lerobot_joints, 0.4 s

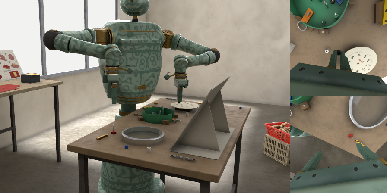R joints 98 73 -104 124 112 -96 9, 375 -331 152, -1 0 -100, 95 -32 -1, 110. L joints 76 39 -94 127 100 -106 5, 335 132 90, 0 1 -100, -89 46 1, 11. Torso joints 343. Base. Camera 1604 -1014 458, -80 57 -21, 58 82 2
{"right_j1.pos": 97.6, "right_j2.pos": 73.4, "right_j3.pos": -103.6, "right_j4.pos": 124.2, "right_j5.pos": 112.3, "right_j6.pos": -95.8, "right_j7.pos": 9.1, "right_grip.pos": 100, "left_j1.pos": 75.8, "left_j2.pos": 39.1, "left_j3.pos": -93.8, "left_j4.pos": 127.2, "left_j5.pos": 100.2, "left_j6.pos": -105.8, "left_j7.pos": 5.3, "left_grip.pos": 10, "t1.pos": 342.7, "forward.pos": 0.0, "left.pos": 0.0, "turn_left.pos": 0.0}

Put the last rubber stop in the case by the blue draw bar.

{"right_j1.pos": 97.6, "right_j2.pos": 73.5, "right_j3.pos": -103.6, "right_j4.pos": 124.2, "right_j5.pos": 112.3, "right_j6.pos": -95.7, "right_j7.pos": 9.0, "right_grip.pos": 100, "left_j1.pos": 77.0, "left_j2.pos": 16.9, "left_j3.pos": -94.1, "left_j4.pos": 112.6, "left_j5.pos": 102.8, "left_j6.pos": -107.6, "left_j7.pos": -4.0, "left_grip.pos": 9, "t1.pos": 342.7, "forward.pos": 0.0, "left.pos": 0.0, "turn_left.pos": 0.0}
